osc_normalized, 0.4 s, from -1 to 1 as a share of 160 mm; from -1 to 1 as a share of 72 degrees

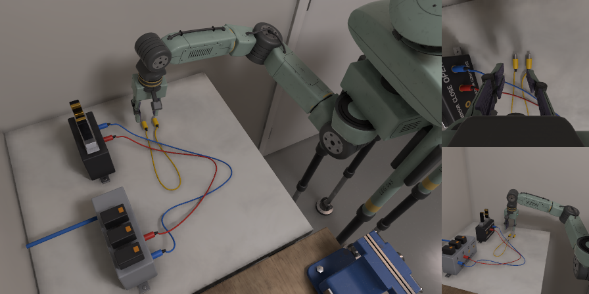R 724 -293 82, 14 -13 -98, -99 -2 -14, 44. Base. Camera 804 406 877, -25 -52 -81, -93 35 7

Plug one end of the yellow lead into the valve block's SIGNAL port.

[-0.003, 0.000, -0.016, 0.000, 0.000, 0.000, 0.27, 0.000, 0.000, 0.000]
